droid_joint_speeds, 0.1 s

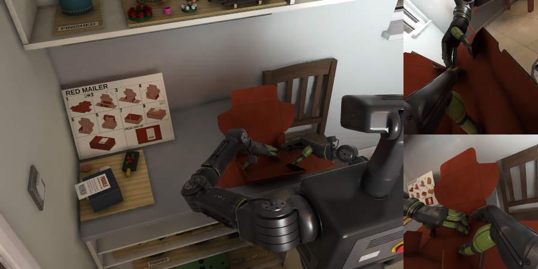R joints 6 21 -11 109 56 -47 34, 486 -89 825, 11 86 -50, 99 -9 7, 77, tips 15 4 126, 21 95 127, 4 97 125, -13 100 122, -27 99 105. L joints 59 25 -68 79 86 -61 -45, 504 24 777, 3 -2 -100, -8 100 -2, 96, tips 15 37 105, 21 -130 107, 4 -131 108, -13 -131 105, -31 -125 83. Torso joints 363. Base. Camera -335 487 1794, 72 -19 -66, -29 -96 -3

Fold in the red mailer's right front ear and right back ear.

[0.00, 0.00, 0.00, 0.00, 0.00, 0.00, 0.00, 0.12, 0.000, 0.000, 0.000, 0.000, 0.000, 0.000, 0.000, 0.000, 0.000, 0.000, 0.000, 0.000, 0.000, 0.000, 0.000, 0.00, 0.00, 0.00, 0.00, 0.00, 0.00, 0.00, 0.00, 0.000, 0.000, 0.000, 0.000, 0.000, 0.000, 0.000, 0.000, 0.000, 0.000, 0.000, 0.000, 0.000, 0.000, 0.000, 0.000, 0.000, 0.000, 0.00]
